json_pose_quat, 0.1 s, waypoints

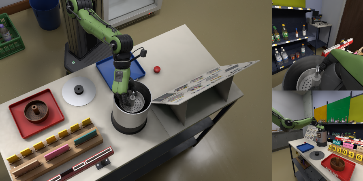R 651 -460 1053, 45 12 -89, 27 -96 0, 21, tips 15 21 124, 15 72 126, 6 43 71, -10 41 62. Base. Camera 918 -890 2058, -24 41 -88, 76 64 9
{"arm": {"position": [0.651, -0.460, 1.053], "rotation": [0.031, -0.962, -0.134, -0.236], "gripper": 0.021, "thumb": [0.015, 0.021, 0.124], "index": [0.015, 0.072, 0.126], "middle": [0.006, 0.043, 0.071], "ring": [-0.010, 0.041, 0.062]}, "base": [0.000, 0.000, 0.000]}

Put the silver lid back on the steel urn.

{"arm": {"position": [0.651, -0.460, 1.054], "rotation": [0.031, -0.962, -0.132, -0.236], "middle": [0.006, 0.043, 0.074], "ring": [-0.010, 0.041, 0.066]}, "base": [0.000, 0.000, 0.001]}
